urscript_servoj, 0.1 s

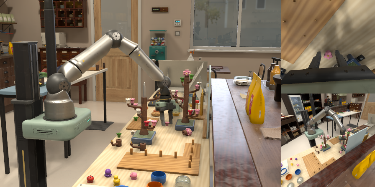R joints -52 51 -25 92 18 40 64, 533 297 18, 11 -10 -99, 68 73 0, 44. Torso joints 491. Camera 740 -1422 526, -20 96 -19, 98 20 0
servoj([-0.9030, 0.8831, -0.4426, 1.6107, 0.3090, 0.6906, 1.1242])
rq_move(153)
set_torso([0.491])

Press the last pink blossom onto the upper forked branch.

servoj([-0.9036, 0.8816, -0.4430, 1.6115, 0.3089, 0.6913, 1.1243])
